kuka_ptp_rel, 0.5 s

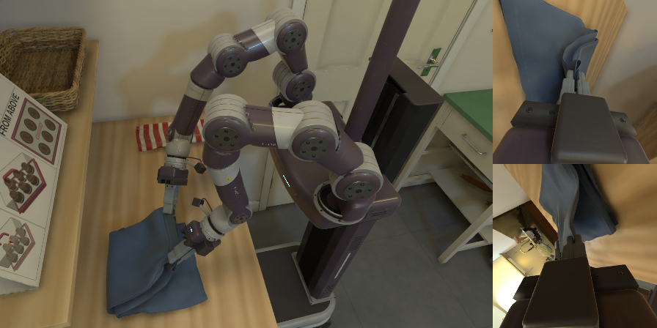R joints -5 20 76 60 93 42 -45, 468 -4 953, 27 69 -67, -44 -53 -73, 3. L joints -15 48 28 118 19 -62 94, 468 145 936, 75 10 -65, 65 5 76, 9. Torso joints 817. Base. Camera 450 596 1755, -22 -66 -72, -97 25 7

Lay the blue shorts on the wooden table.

R: PTP_REL {A1 -1.85, A2 -0.82, A3 4.71, A4 -2.84, A5 1.29, A6 -2.70, A7 -11.06}
R: GRIP(0.0)
L: PTP_REL {A1 -0.93, A2 3.62, A3 2.63, A4 -1.76, A5 -0.16, A6 -3.98, A7 2.34}
L: GRIP(7.1)
